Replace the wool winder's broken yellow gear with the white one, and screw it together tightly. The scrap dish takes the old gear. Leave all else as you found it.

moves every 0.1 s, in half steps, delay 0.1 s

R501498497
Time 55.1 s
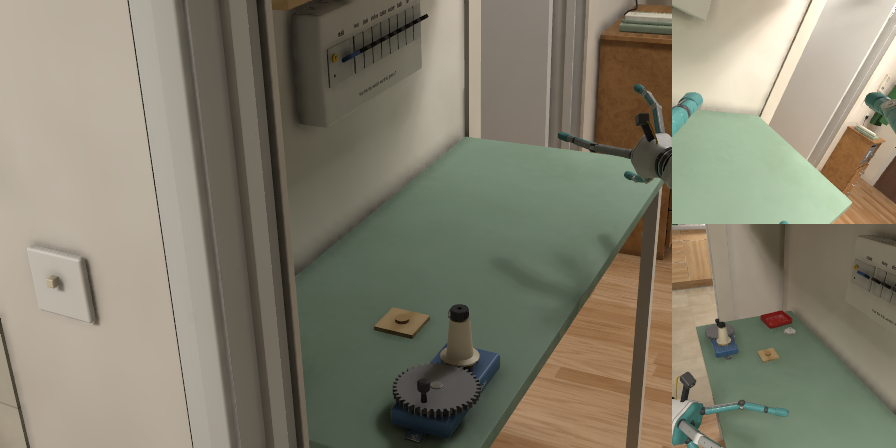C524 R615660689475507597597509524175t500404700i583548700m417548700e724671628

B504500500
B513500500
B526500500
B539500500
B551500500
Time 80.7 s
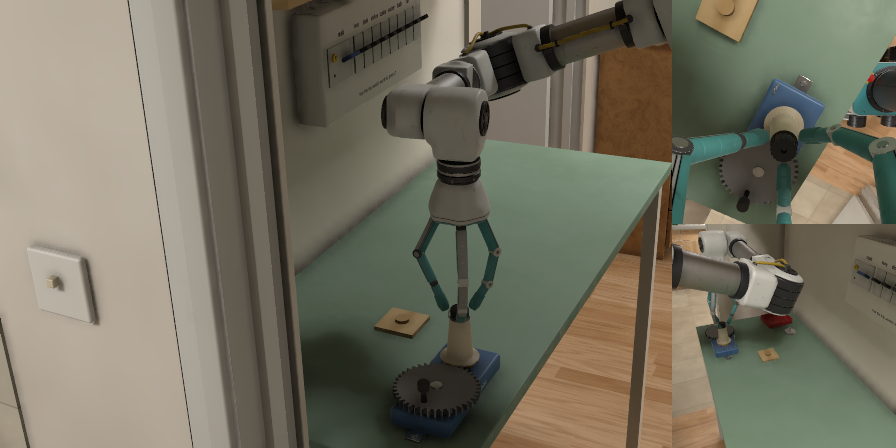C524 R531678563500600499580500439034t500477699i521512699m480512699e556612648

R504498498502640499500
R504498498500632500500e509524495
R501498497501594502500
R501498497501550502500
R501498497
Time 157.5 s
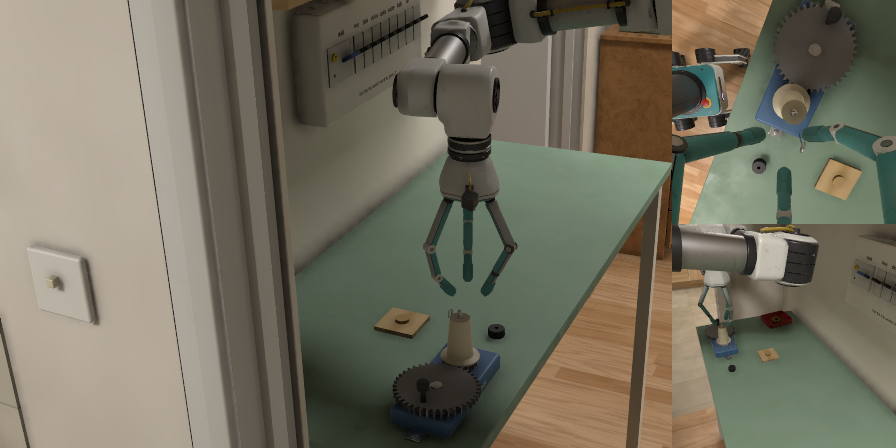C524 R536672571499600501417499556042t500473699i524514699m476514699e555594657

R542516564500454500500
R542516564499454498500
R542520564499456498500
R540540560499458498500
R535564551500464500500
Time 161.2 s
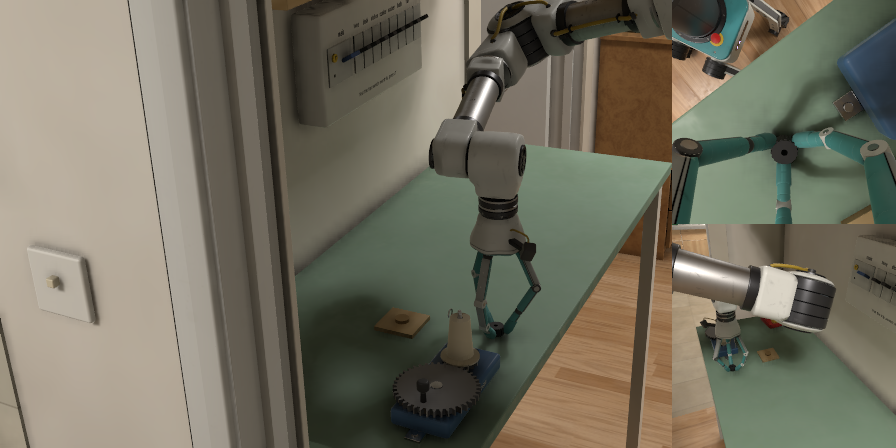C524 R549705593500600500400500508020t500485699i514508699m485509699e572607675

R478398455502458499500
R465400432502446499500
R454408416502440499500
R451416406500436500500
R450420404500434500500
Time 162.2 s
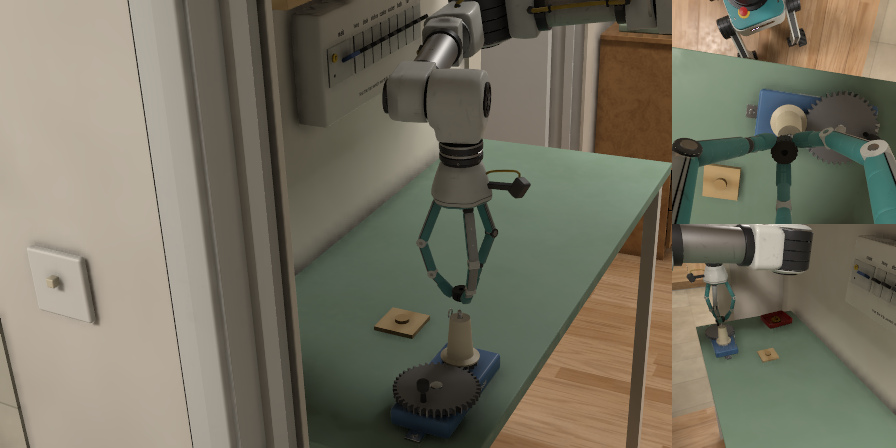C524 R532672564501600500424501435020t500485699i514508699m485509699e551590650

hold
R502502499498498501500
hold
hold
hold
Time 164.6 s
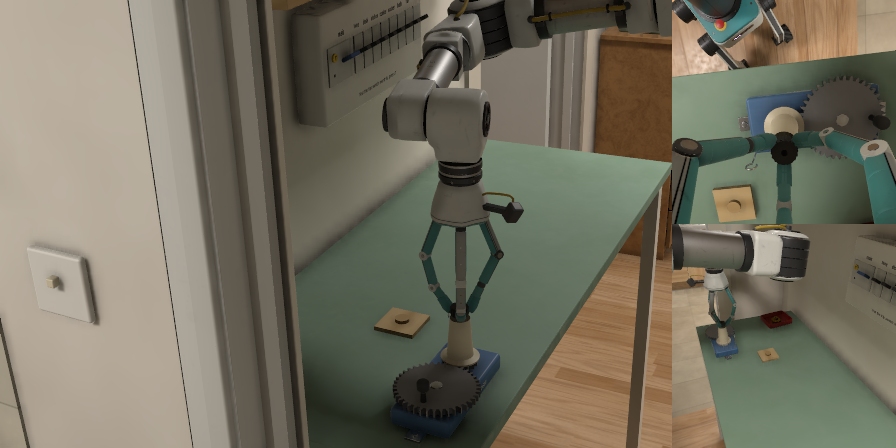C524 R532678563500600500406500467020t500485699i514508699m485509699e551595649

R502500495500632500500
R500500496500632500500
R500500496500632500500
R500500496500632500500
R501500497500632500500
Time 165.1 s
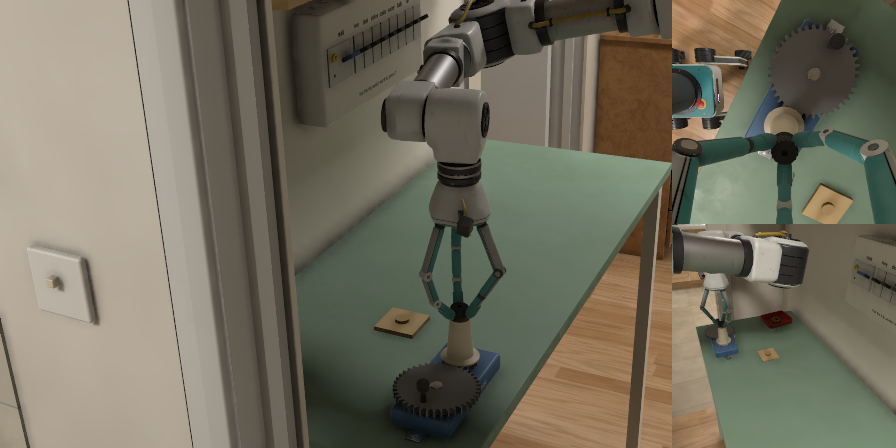C524 R532678563500600500419500559020t500485699i514508699m485509699e552599648

R501500497500632500500
R499500498500632500500t499510497m518488492
R499500498501632502500e505516502
R499500498501632502500
R501500497501632502500
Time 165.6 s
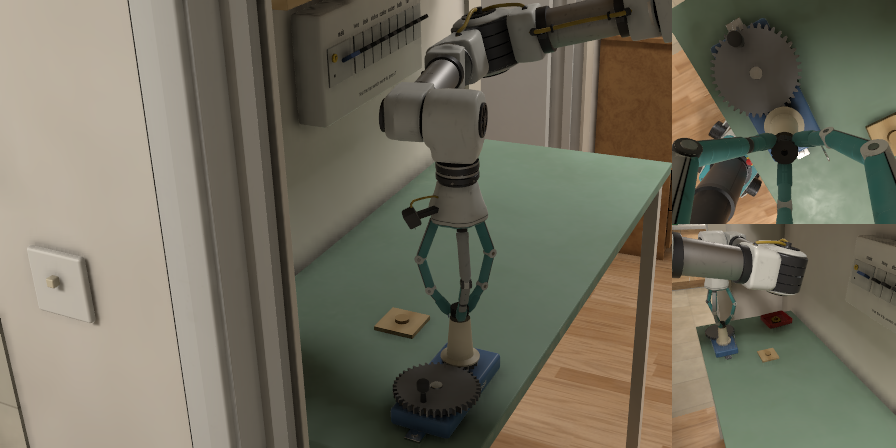C524 R531678563500600500493500600020t500485699i514508699m485509699e553603648

R499500498500630500500
R500500500500630500500
R500500500500630500500t499510497i482493493m517488493
R502500499501630502500
R502500499501630502500
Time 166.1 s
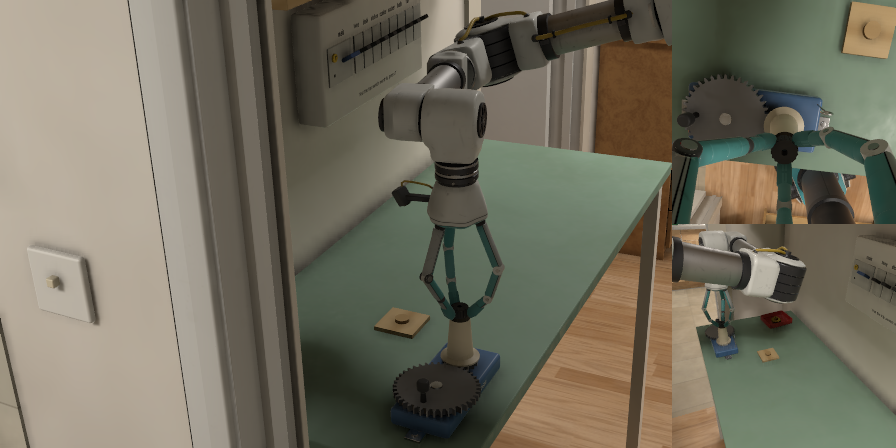C524 R531678563501600500584499554020t500485699i514508699m485509699e554607648

R502500499501630502500
R502500499500632500500
R502500499500632500500
R504500498501632502500
R504500498501630502500
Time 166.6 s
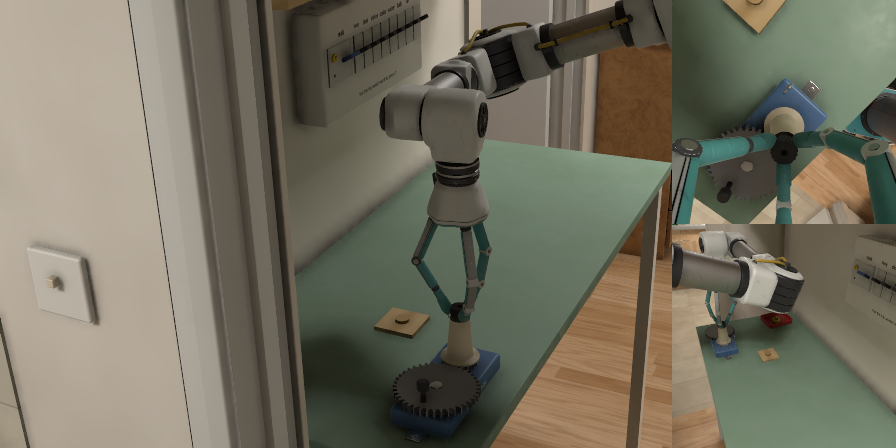C524 R531678563500600500592500461020t500485699i514508699m485509699e556612648

R504500498501630502500
R504500498500630500500
R504500498500624500500
R504500498500588500500
hold
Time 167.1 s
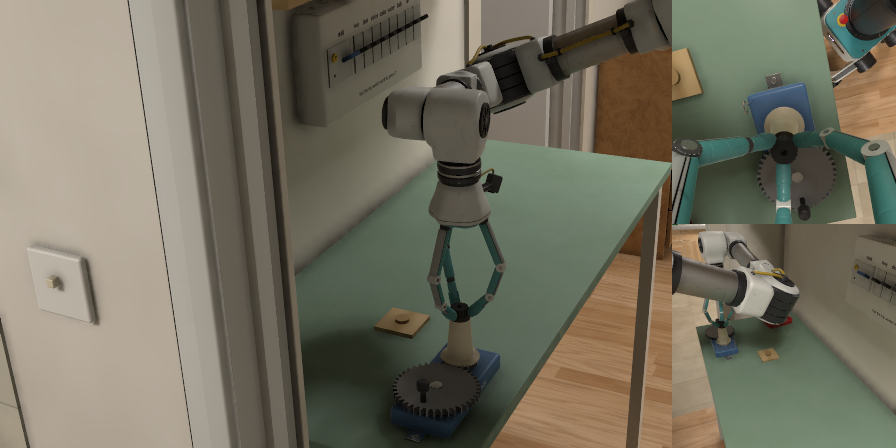C524 R532678563500600500521500402020t500485699i514508699m485508699e558619647

hold
hold
hold
Rt500505499i492496498m509495497
R502500499500492500500t500501500i500500501m500500501
R502500499502476499500t500499500i501500500m499500500
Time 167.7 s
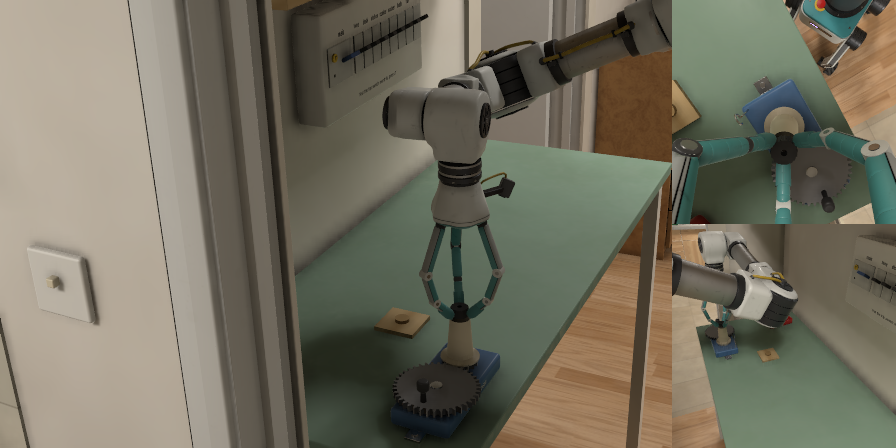C524 R532678563500600500501500400021t500485699i514509699m484509699e559620647

R502500499502454499500t500498500i501501500m499501500
R501500497500418500500t500497499i502501499m499501499
R503498496500388500500t500497500m499501500
R503496496500368500500t500494500i505502500m496503500
R503496496500362500500t500495501
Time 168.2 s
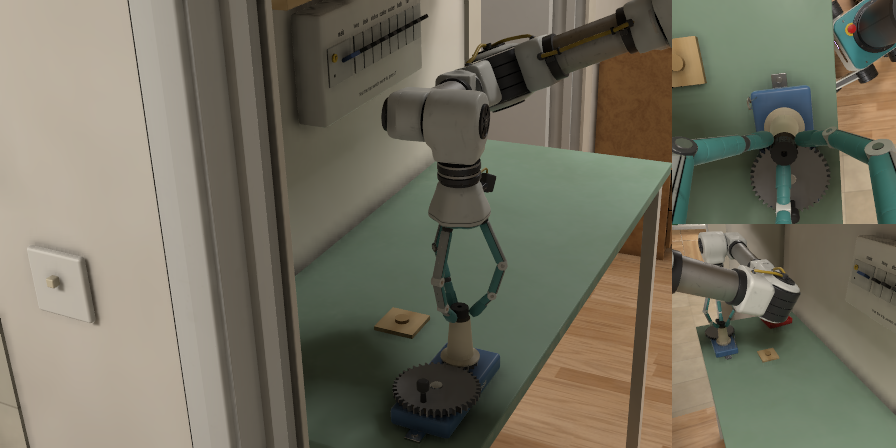C524 R532678563500600500550500413027t500481699i516510699m481510699e558617647

R501498497500362500500i504502501m498502501
R502498499500360500500t500498500
R502498499500360500500t500499500m501500500
R502498499500360500500
R501496497500360500500
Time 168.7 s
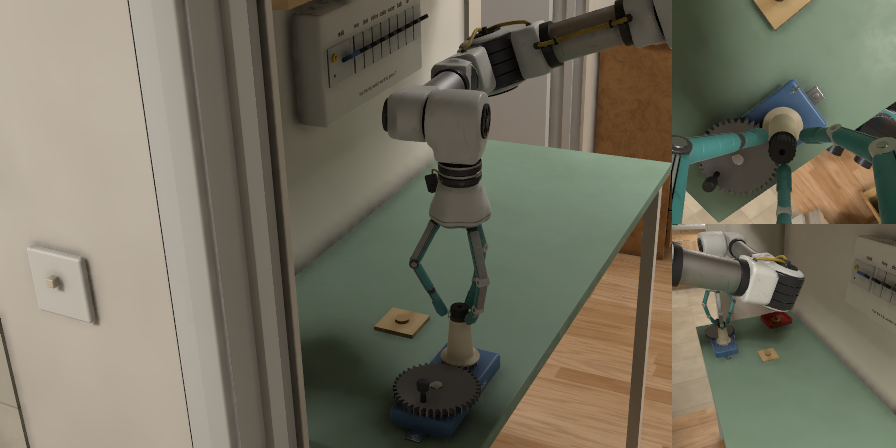C524 R532678563500600500599500489036t500475699i521512700m478513700e555611648

R501496497500360500500
R503496496500360500500
R504498498500362500500
R501498497500362500500
R502498499502360499500
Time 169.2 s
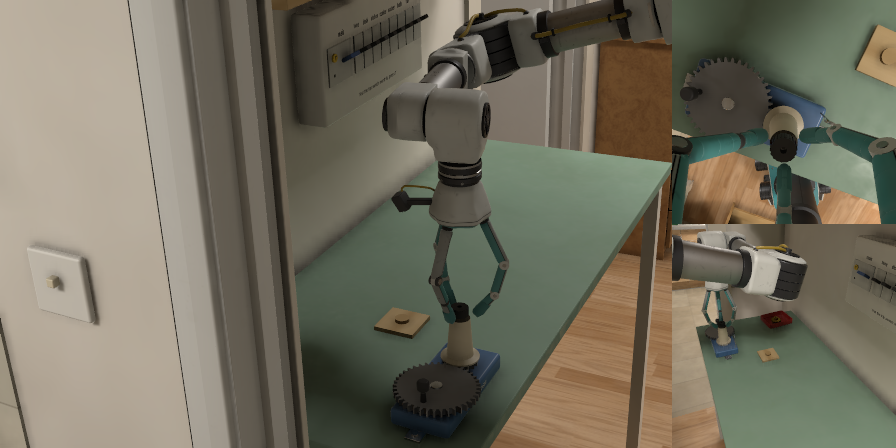C524 R532678563500600500560500580036t500475699i521512700m479512699e554605649

R501498497500360500500
R503498496499360498500
R503498496499360498500
R502498499500360500500
R502498499500360500500
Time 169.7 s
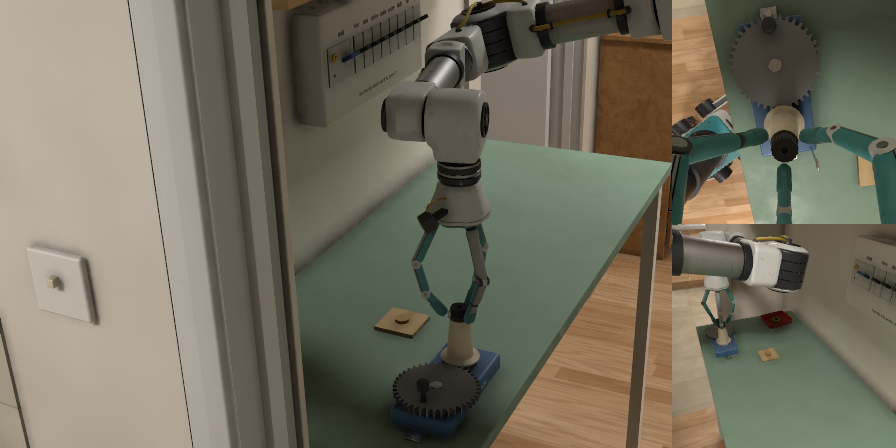C524 R532678563500600500452500588036t500475699i521512700m479512699e553600649

R502496499500360500500
R501496497500360500500
R501498497500360500500
R501498497500360500500
R503498496500360500500
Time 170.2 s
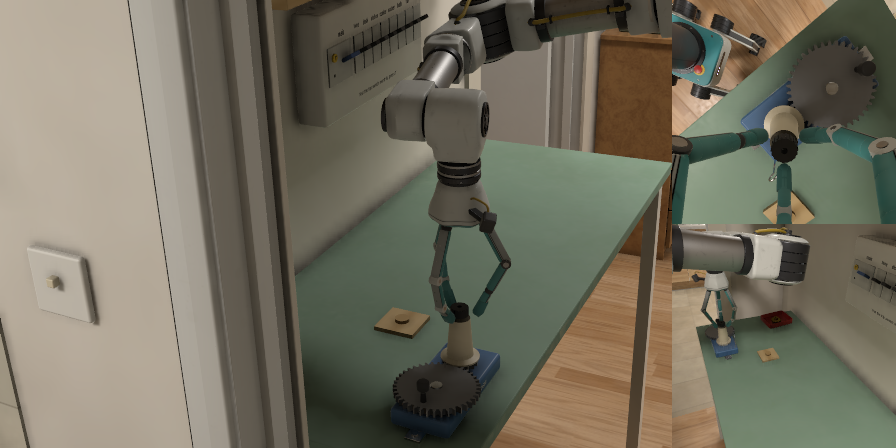C524 R532678563500600500400500503036t500475699i521512700m479512699e552596649

R503498496500360500500
R504498498502368499500
R502498499502406499500
hold
hold
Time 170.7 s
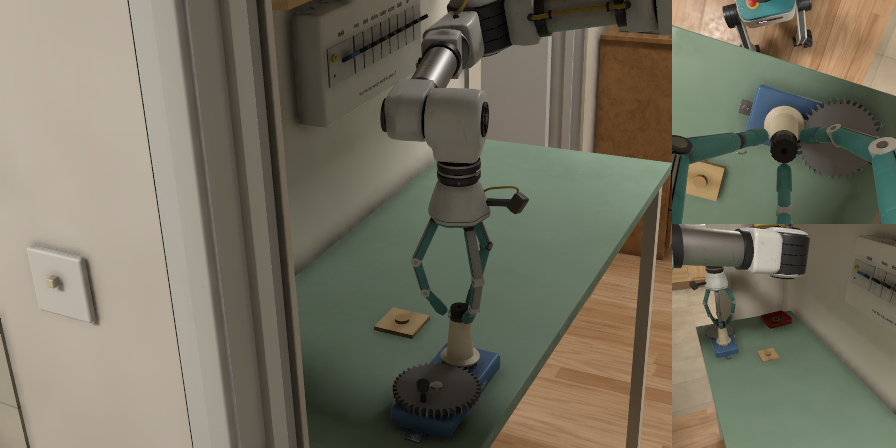C524 R532678563500600500436500423036t500475699i521512700m479512699e551593648

hold
hold
R503498496500502500500t500502500i497498500m502498500
R503498496500504500500t500508500i493496500m507496500
R501498497500508500500t500501500i498499500m501499500
R502498499500518500500t500506499i493496498m507496498
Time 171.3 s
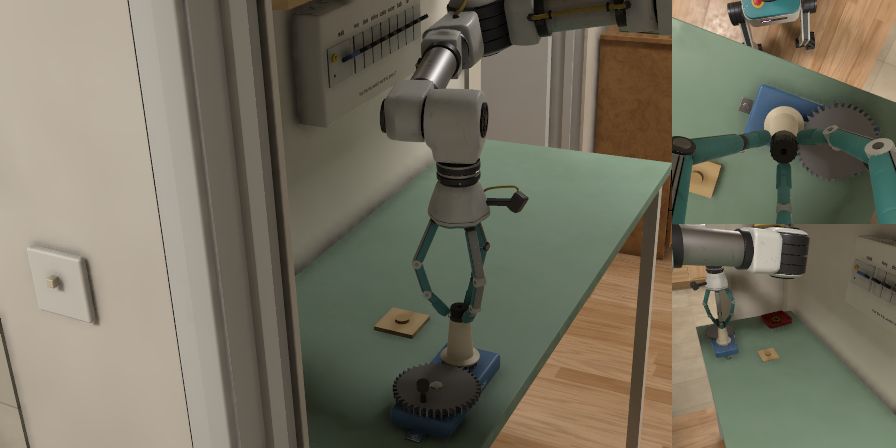C524 R532678563500600500437500422026t500480699i517510700m483510699e551593648

R502498499501552502500t500502500i498499500m502499500
R504498498501592502500t500504500i496498500m503498500
R504498498501620502500t500501500i497499499
R502498499500630500500t500506498i490495496m509493496e504506507
R502498499500632500500t500511496i484492494m515488493
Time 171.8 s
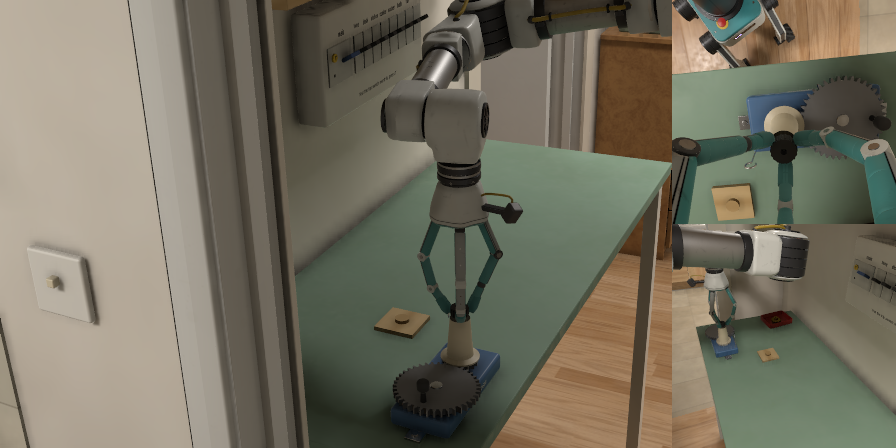C524 R532678563500600500410500457023t500482699i515508700m485511700e551595648

R502498499500634500500t500508497i487494496m512490495
R504496498501634502500t500509497i485493495m512489495
R504496498501634502500t500511496i484492494m514488494
R504496498501634502500t500509497i486494495m512489495
R504496498500634500500t500511497i484493494m514487494
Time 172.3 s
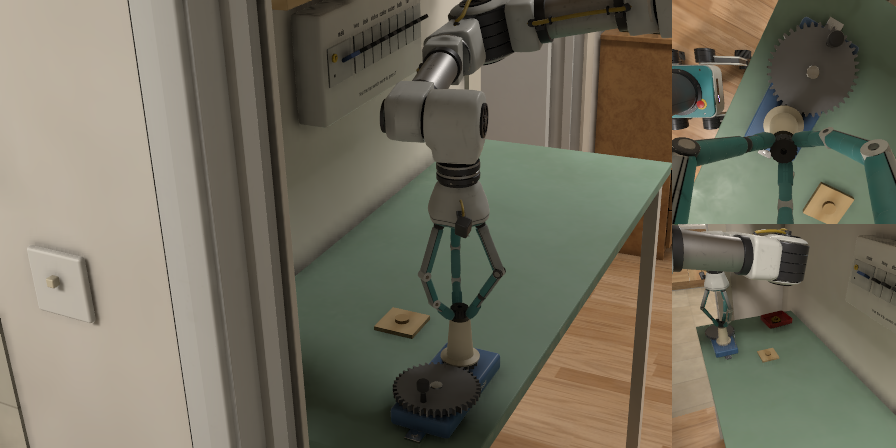C524 R531678563500600500420500560020t500484698i514508699m486510699e552597649

R504496498500632500500t500512496i482491493m516486493
R504496498500632500500
R504496498501632502500
R503496496501634502500i482492493m515486493
R503496496501634502500
